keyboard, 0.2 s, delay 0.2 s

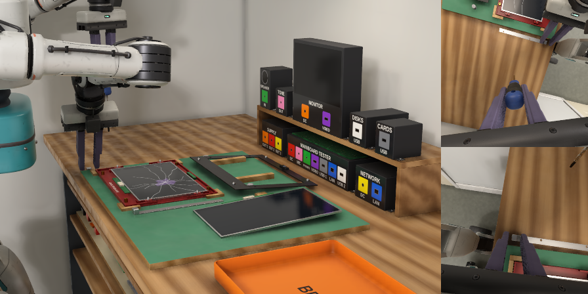R -337 463 1627, -14 93 35, 93 0 38, 26. L -314 265 1807, 0 100 0, -70 0 -71, 31. Base. Camera 489, 0 25 97, 100 2 0

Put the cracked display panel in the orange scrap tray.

R> d16 r9 s25 k3 e14 z10 L> x31
